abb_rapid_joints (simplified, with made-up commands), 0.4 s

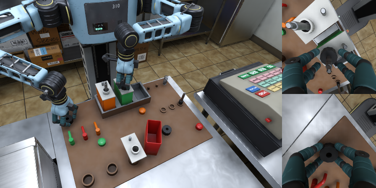R joints 78 77 -99 124 76 -75 -85, 369 -296 28, 0 0 -100, -70 71 0, 24, tips 19 -20 130, 19 20 130, -19 20 130, -19 -21 130. L joints 97 14 -91 102 -83 89 -128, 381 -29 167, 0 1 -100, -81 58 0, 40, tips 18 28 131, 19 -28 131, -19 -28 131, -19 28 131. Torso joints 688. Base. Camera 862 -257 703, -55 36 -75, 46 88 9
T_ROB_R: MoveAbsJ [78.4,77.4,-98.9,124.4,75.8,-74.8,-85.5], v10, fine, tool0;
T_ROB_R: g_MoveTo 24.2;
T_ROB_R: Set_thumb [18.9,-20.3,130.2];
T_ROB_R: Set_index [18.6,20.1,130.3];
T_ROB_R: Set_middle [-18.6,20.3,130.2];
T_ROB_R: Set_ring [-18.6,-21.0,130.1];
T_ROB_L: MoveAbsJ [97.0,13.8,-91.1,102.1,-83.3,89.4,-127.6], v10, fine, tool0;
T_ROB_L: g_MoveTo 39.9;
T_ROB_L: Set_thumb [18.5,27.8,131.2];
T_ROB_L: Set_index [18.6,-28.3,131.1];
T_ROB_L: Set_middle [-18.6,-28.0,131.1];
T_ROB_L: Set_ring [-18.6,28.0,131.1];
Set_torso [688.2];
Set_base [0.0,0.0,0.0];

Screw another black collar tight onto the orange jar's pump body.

T_ROB_R: MoveAbsJ [78.5,77.4,-98.8,124.6,75.9,-74.9,-85.4], v10, fine, tool0;
T_ROB_R: g_MoveTo 4.2;
T_ROB_R: Set_thumb [18.0,2.9,119.5];
T_ROB_R: Set_index [18.6,-17.0,109.7];
T_ROB_R: Set_middle [-18.6,-16.0,110.6];
T_ROB_R: Set_ring [-18.6,16.7,109.6];
T_ROB_L: MoveAbsJ [99.5,13.6,-93.4,101.9,-81.1,87.4,-71.4], v30, fine, tool0;
T_ROB_L: g_MoveTo 39.7;
T_ROB_L: Set_thumb [18.2,27.8,131.1];
T_ROB_L: Set_index [18.6,-28.6,131.2];
T_ROB_L: Set_middle [-18.6,-28.0,131.2];
T_ROB_L: Set_ring [-18.6,27.9,131.2];
Set_base [0.1,-0.1,0.0];
